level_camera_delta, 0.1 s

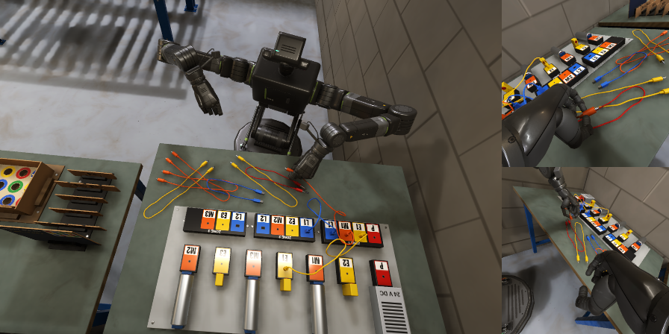R -76 757 666, 24 96 12, 45 0 -90, 12, tips 17 28 106, 17 66 108, 6 44 74, -10 40 66, -21 39 59. L 230 847 437, -29 95 13, 43 1 90, 1, tips 18 -35 106, 19 -57 108, 7 -45 62, -10 -43 55, -22 -42 50. Base. Camera 1742, 7 88 47, 100 -8 0

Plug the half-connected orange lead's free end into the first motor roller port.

R499500500500500500500t500500500i500500500m499500501r500500500l500501499 L504460481493510484499t501489494i503511493m500500500r500500500l501500500
